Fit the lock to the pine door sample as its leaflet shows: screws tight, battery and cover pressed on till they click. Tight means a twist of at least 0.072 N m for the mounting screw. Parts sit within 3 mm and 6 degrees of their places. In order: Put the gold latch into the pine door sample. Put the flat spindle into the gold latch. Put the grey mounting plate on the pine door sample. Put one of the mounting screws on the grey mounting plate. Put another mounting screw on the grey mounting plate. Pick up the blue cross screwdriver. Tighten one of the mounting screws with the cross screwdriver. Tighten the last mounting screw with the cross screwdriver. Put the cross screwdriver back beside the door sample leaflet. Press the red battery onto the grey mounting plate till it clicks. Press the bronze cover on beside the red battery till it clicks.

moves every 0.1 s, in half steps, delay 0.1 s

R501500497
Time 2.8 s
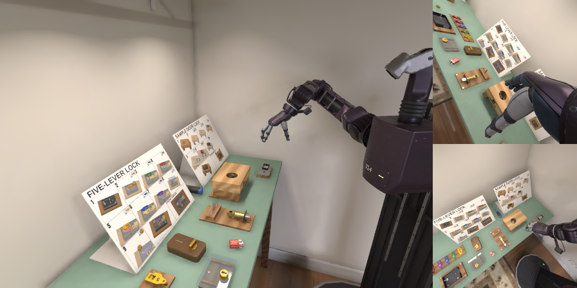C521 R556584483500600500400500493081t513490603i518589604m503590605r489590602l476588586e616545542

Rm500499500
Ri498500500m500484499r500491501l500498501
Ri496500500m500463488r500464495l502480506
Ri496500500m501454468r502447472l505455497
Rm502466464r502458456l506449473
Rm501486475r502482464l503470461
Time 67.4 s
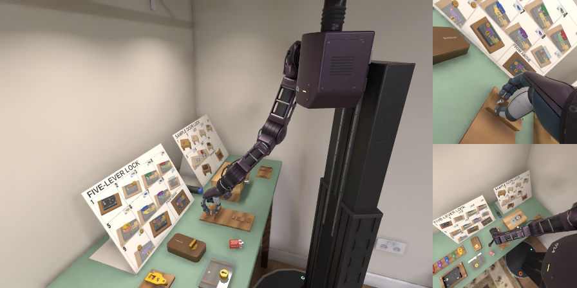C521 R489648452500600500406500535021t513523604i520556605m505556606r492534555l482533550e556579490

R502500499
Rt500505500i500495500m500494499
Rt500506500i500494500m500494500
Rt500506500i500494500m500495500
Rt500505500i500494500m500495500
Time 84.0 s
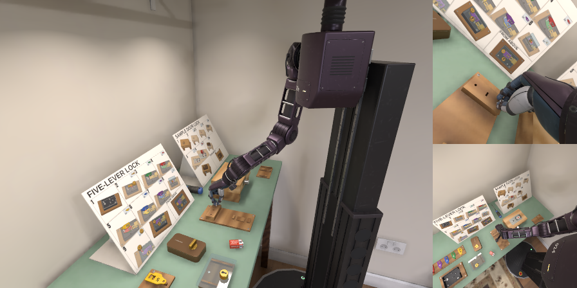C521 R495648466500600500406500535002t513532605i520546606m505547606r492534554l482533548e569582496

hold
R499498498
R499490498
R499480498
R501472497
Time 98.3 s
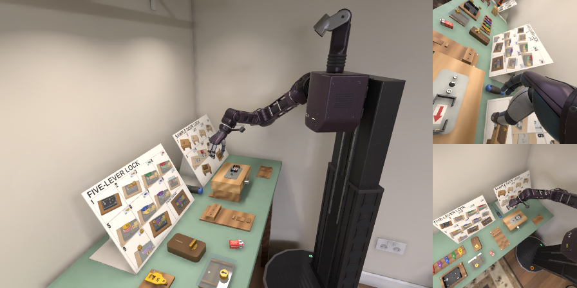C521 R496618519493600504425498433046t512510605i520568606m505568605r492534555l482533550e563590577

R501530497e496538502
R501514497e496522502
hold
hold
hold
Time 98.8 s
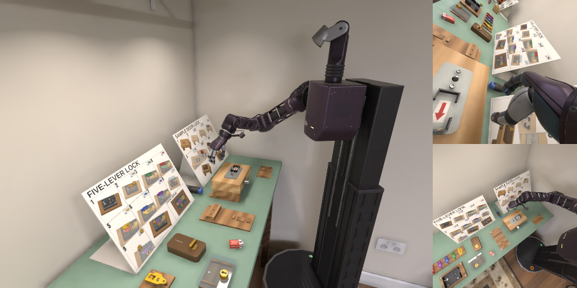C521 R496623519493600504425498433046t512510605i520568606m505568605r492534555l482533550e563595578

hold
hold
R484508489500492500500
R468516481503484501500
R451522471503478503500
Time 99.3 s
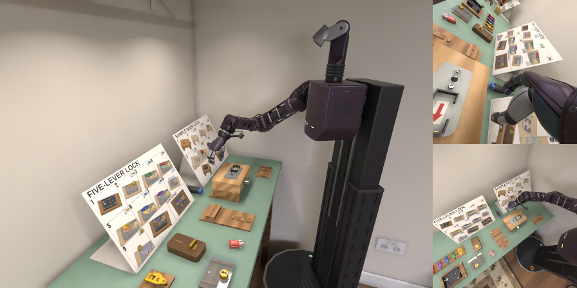C521 R493625518493600505429498429046t512510605i520568606m505568605r492534555l482533550e560595575

R439526465503472503500
R431532460503468503500
R425534458503464503500
R431532460504466505500
R437528464502470506500
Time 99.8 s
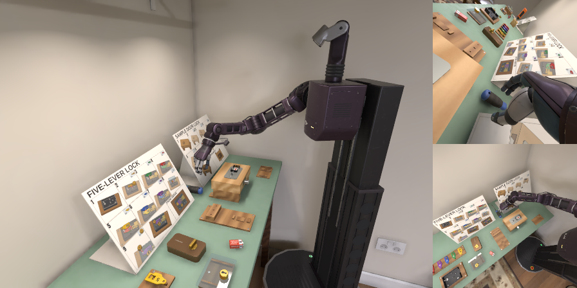C521 R475633508490599505452500412046t512510605i520568606m505568605r492534555l482533550e546592559

R452522470502478504500
R465514480502484504500
R482506488
hold
hold
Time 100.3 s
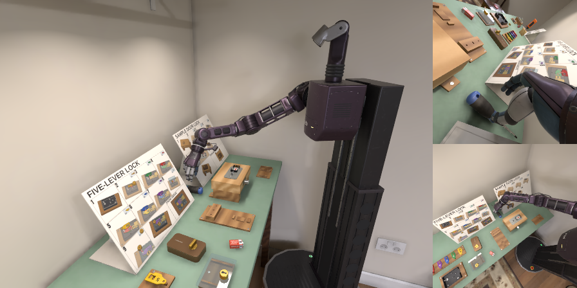C521 R467637503487599505464500407046t512510605i520568606m505568605r492534555l482533550e540589549

hold
R502500499
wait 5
R502498499
hold
hold
R511512495502498504500
R518528492504498509500
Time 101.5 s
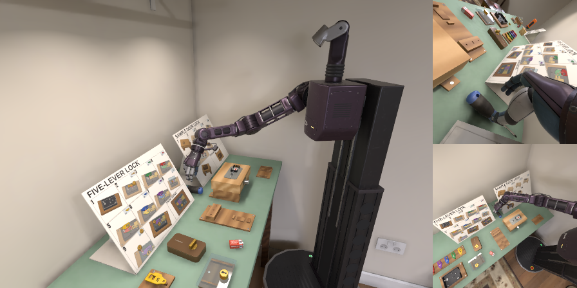C521 R467638503486599505464500407046t512510605i520568606m505568605r492534555l482533550e540589549

R522544490505500511500
R520550491505500511500
R514554492
R507548495502500504500
R503538497
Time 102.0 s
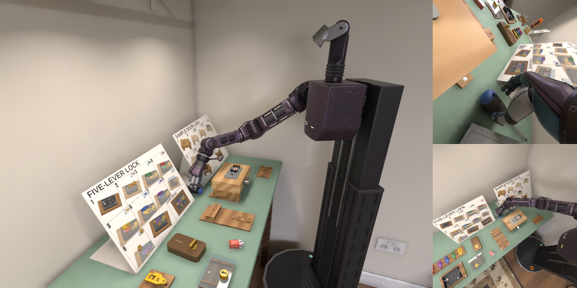C521 R471650502479598508464500407046t512510605i520568606m505568605r492534555l482533550e545596548

R502526499
hold
R502504499
hold
Rt500506500i500495500m500495500
hold
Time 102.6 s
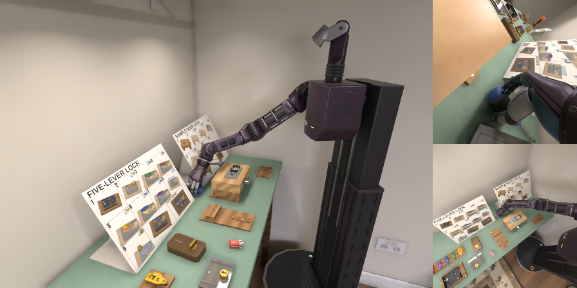C521 R471654502479597508464500407044t512511605i520567606m505567605r492534555l482533550e545597547

Rt500505500i500495500m500495500
Rt500505500i500494500m500495500
Rt500504500i500494500m500495500
Rt500504500i500494500m500495500
Rt500501500i500498500m500499500
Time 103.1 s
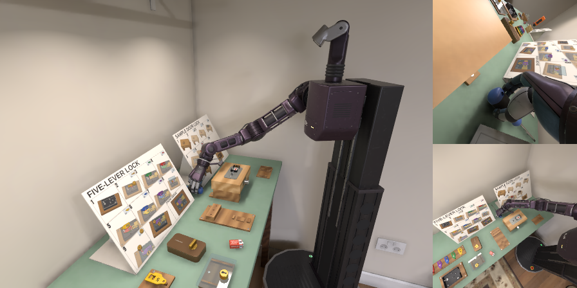C521 R471654502479597508464500407030t512517605i520559606m505560606r492534555l482533550e545597547

Rt500505499i500498499m500499499r500500499l500500499
Rr500500498l500500498
Rt501507499i500497499m500497499
Rt501506499r500500498
hold
hold
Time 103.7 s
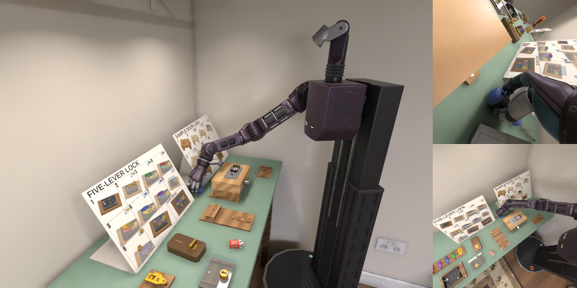C521 R471654502479597508464500407029t513518605i521559605m506560605r492534553l482533548e545597547

R503478497501500502500
R503458497502500504500
R504444498502500506500
R504440498502500506500
R501436497502500506500
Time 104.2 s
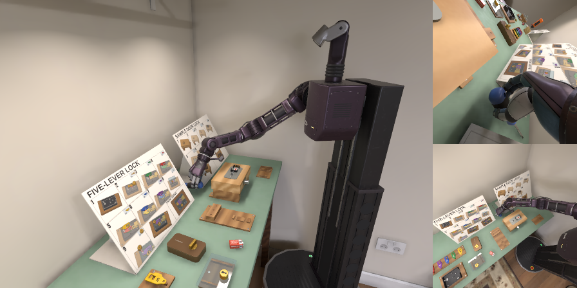C521 R471644502476597509464500407029t513518605i521559605m506560605r492534552l482533548e546595552

R499436498502500506500
R497436499
R496438502501500502500
R494438501
R490436502
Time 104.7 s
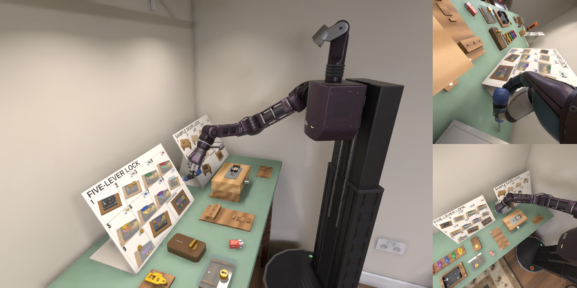C521 R470628503473596510464500407029t513518605i521559605m506559605r492534552l482533548e543590556

R488440503498500494500
R483440505495500489500
R479450507493500479500
R477462508490500472500
R481476506489500474500e465450474
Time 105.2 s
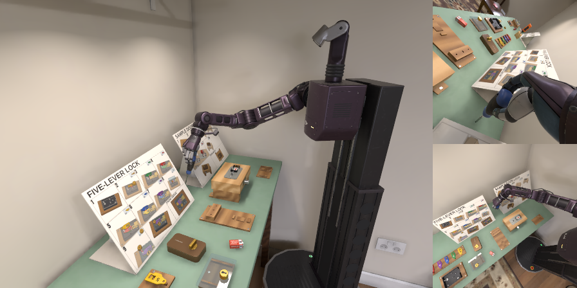C521 R465615504487599505464500407028t513518605i521559605m506559605r492534552l482533548e536581552

R486486504491500480500e473456479
R493492503495500489500e486474487
Re493490494
hold
hold
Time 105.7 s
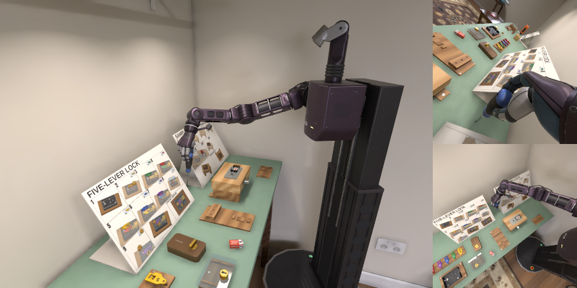C521 R463613505496600501464500407028t513518605i521559605m506559605r492534552l482533548e533575549

hold
hold
hold
R515498494492500492500
R526502489485500485500e501500508
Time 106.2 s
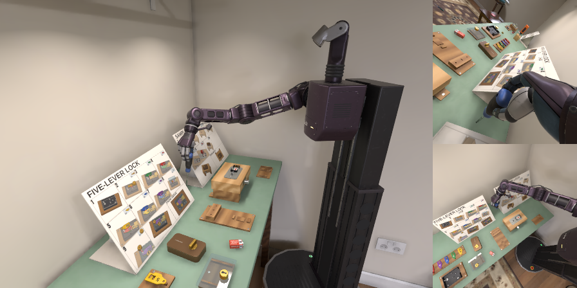C521 R464613505498600499464499407028t513518605i521559605m506559605r492534552l482533548e533575549

R524512490487500486500e503502507
R513522494492500492500
R496528500502500499500t500505499i499496499m500499500r500501499l500501499
R483532505511502504500
R481536506512502508500
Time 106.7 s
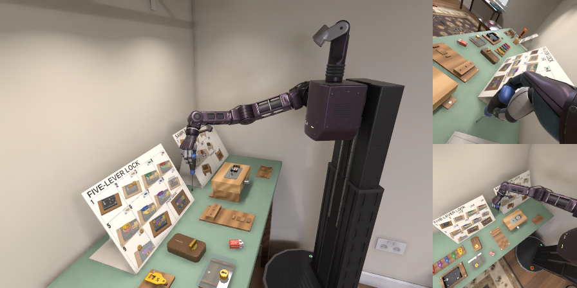C521 R465618504504600496464497407027t513519604i520559605m506558605r492534552l482534547e533575548

R487538506509500507500
R497536503506500504500
R502528499
R504516498
Rm500499500
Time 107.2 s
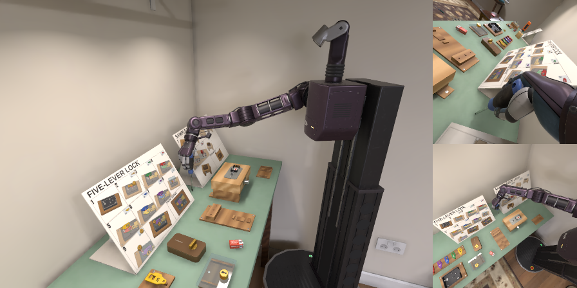C521 R464624505500600500464500407025t512520604i520557605m505558605r492535552l482534547e533577545

hold
hold
R504508498498500494500t500502500i500499500
R507508497494500492500t500501500i500501500m500501500
R507510495493500490500t500499500m500502500
R507510495493500490500t501500500i500497500m500496500r500499504l501499503
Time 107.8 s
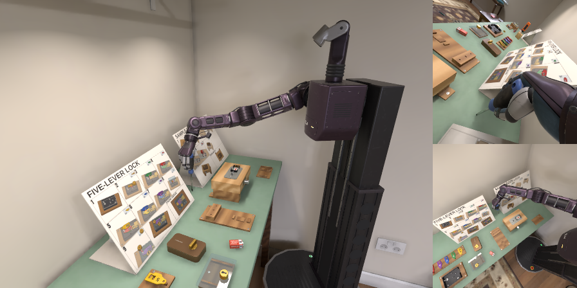C521 R464625504503600497464498407026t511519604i520557605m505557605r492535552l482534547e532576544

R506508498496500491500
Rt502501500
R504508498i500497500m500501500
Rm500501500
hold
Rt501508499m500497499r500500499
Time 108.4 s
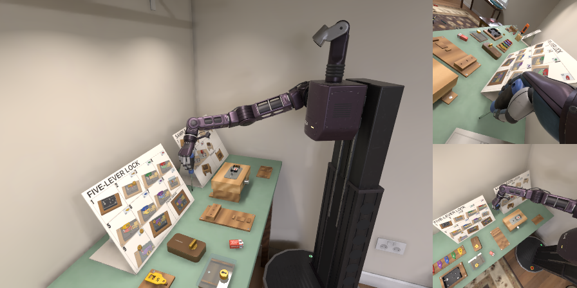C521 R465625504508600495464498407025t512517604i520553605m505555605r492534556l482533550e532575542

Rt502515497i499496499m500493498r500500498l500500498
Rt503520495i499493498m499491497r500500497
Rm499493497l500500498
Rt502520495i499492497m499492497r500500498l501500498
Rr500500498
Rr500500498l500500498
R502502499i498493498r500500498l500500498
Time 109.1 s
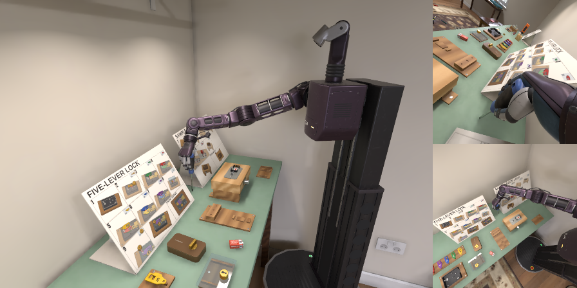C521 R465625504508600495464498407021t511519604i520552605m504553605r492533551l483533546e532575542

R502488499
R504470498r499500498l500501498
R507448495500502500500
R511434495500504500500e501482539
R525424492500506500500t502519495i499491497r500501499l500501499e507480556
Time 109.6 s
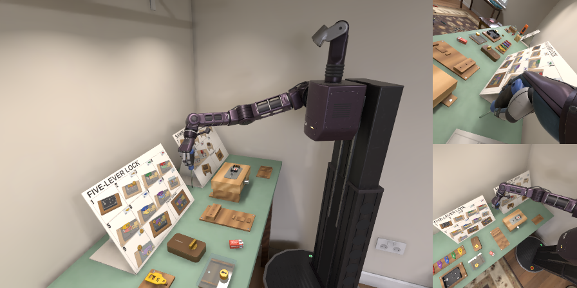C521 R466616504508600495462498407021t512519604i519553605m504553605r491533549l482534544e532573547

R536418489498510501500e510476568
R542422486498512501500e511476561
R539428485497510499500e508468549
R534440488499508498500r500501499e504466535
R527450491499508498500e502472525
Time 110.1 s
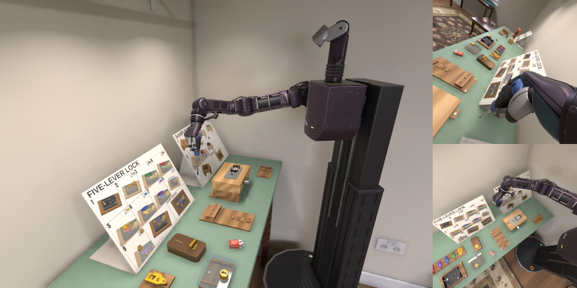C521 R475597501507600494454498411021t512519604i520553605m504553605r492534548l482535543e534566562

R517470493
hold
hold
hold
B499503495
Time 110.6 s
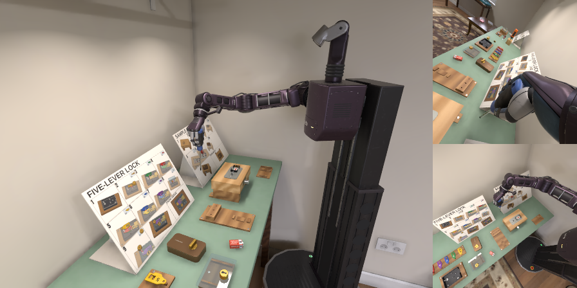C521 R476594500508599493452497412021t512519604i520553605m504553605r492535547l482535543e534564563

B496512481
B493523463
B491532450
Rt501519495m501492497r500501500 B491536444
B491535447
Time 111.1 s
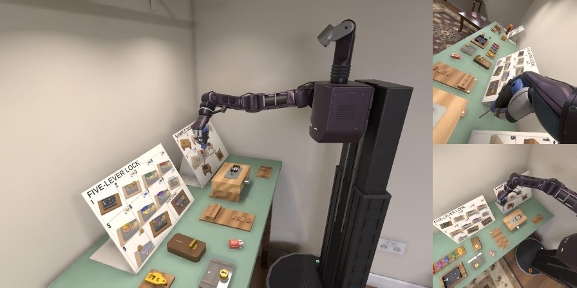C521 R483594508506599492441497419021t512519604i520553605m505553605r492535547l482535543e549564562

B493527458
B496514477
hold
hold
hold
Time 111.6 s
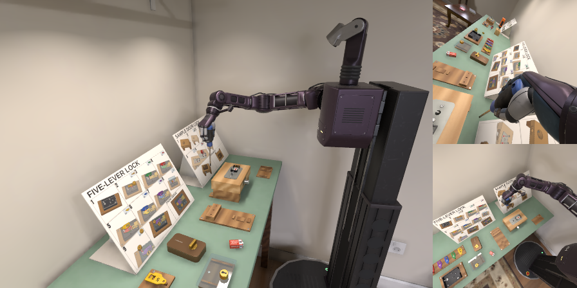C521 R487594512506599491435497424021t511519604i520553605m506553605r492536547l482535543e557564561

hold
hold
hold
hold
R504496498
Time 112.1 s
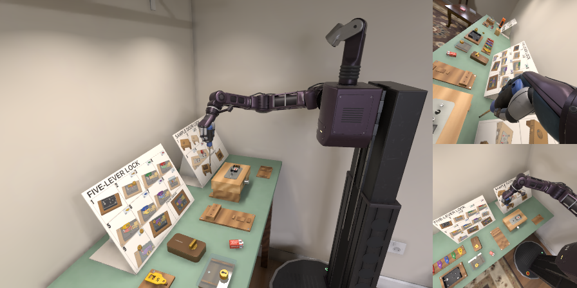C521 R487594512506599491435497424021t511519604i520553605m506553605r492536547l482535543e557564561

R515484489500504500500
R531472480500510500500
R551470467500516500500
R569476457498522501500
R581490450498526501500
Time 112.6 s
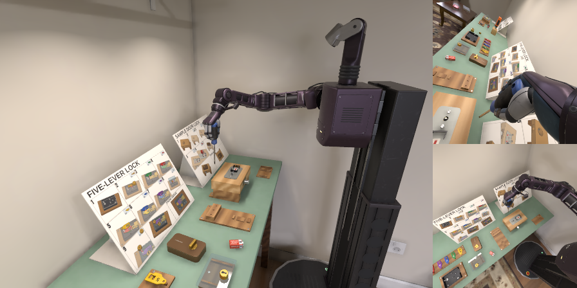C521 R496589506504599491427497432021t511519604i520553605m506553605r492536547l482535543e561564566

R583506449497526499500
R569526457497520499500
R546540471499514498500
R525542483499508498500
R509534492
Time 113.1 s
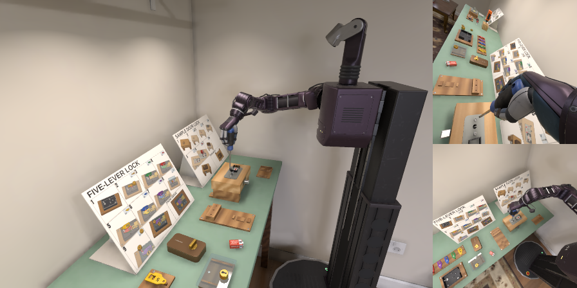C521 R511595498503599489417496445021t511519604i520553605m506553605r492536547l482535543e566569569

R503518497
R501506497
hold
hold
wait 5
R497478497
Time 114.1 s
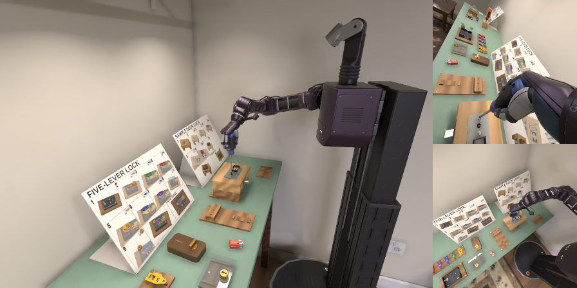C521 R511598497503599488417496445021t511519604i520553605m506553605r492536547l482535543e566570569

R488458497501498502500
R464450492501492502500
R440454487500486500500
R432460484500484500500
R442470486500488500500
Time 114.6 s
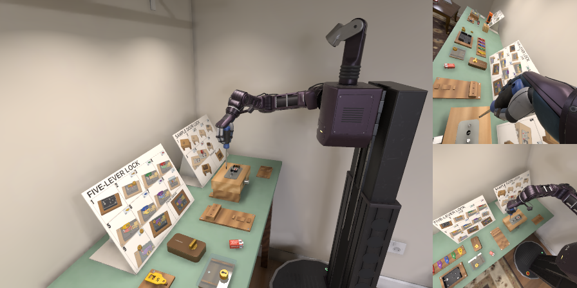C521 R502588496504599489421496439021t511519604i520553605m506553605r492536547l482535543e558564563

R466480493501494502500
R490490498501498502500t503519495i499492497
hold
R503500497
B499500499
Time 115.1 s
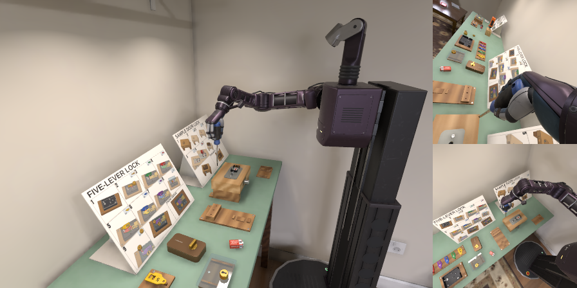C521 R495585495504599489423496436021t512519604i520553605m506553605r492536547l482535543e556563560

B492505492
B480514478
B468523464
R513492490 B460529454
B458531452
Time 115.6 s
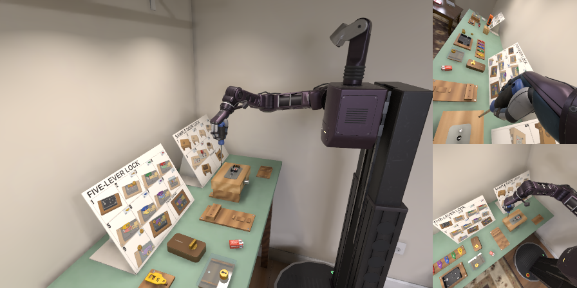C521 R505585497503599489419496442021t512519604i520553605m506553605r492536547l482535543e575562556

B463527458
B472520468
B486510483
hold
hold
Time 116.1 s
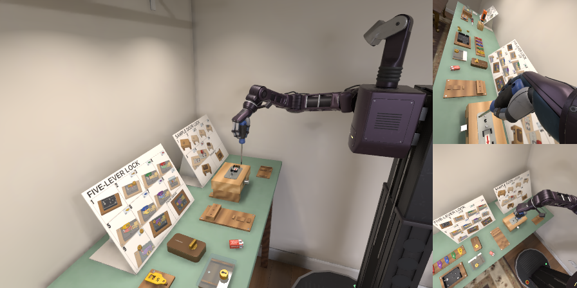C521 R523584496501599489413496452021t512519604i520553605m506553605r492536547l482535543e593563550

hold
hold
hold
hold
hold
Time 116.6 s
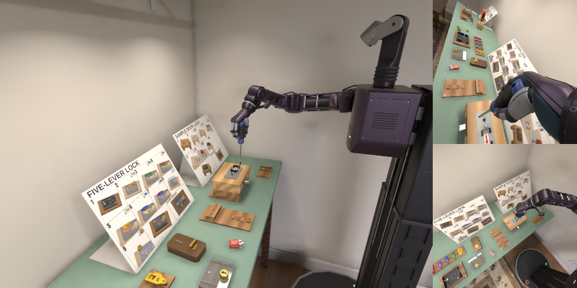C521 R522585497501599489413496452021t512519604i520553605m506553605r492536547l482535543e593563550

R487508499500498500500
R473516498500494500500
R462526497500492500500
R457530497501490502500
R464534498501492502500
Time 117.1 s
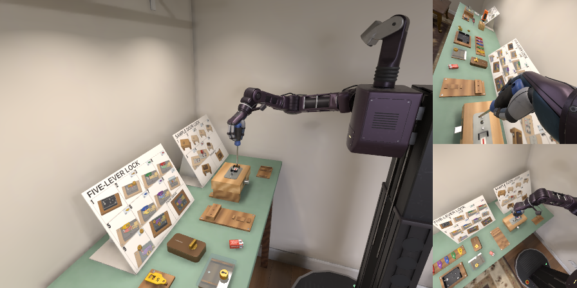C521 R515589497502599488415496448021t512519604i520553605m506553605r492536547l482535543e589564546

R478534499
R490530498500498500500
R499522498
R501510497
R501502497
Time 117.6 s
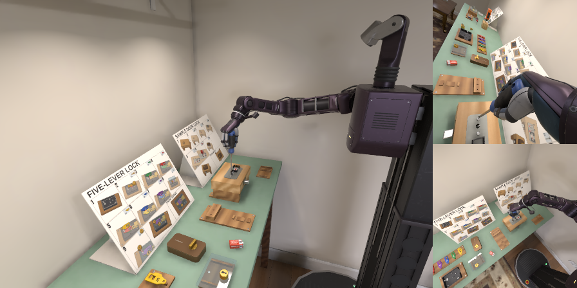C521 R511597498503599488417496445021t512519604i520553605m506553605r492536547l482535543e588568543

hold
Rt501519495i499493498m499491496
hold
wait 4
R501486497
R501472497
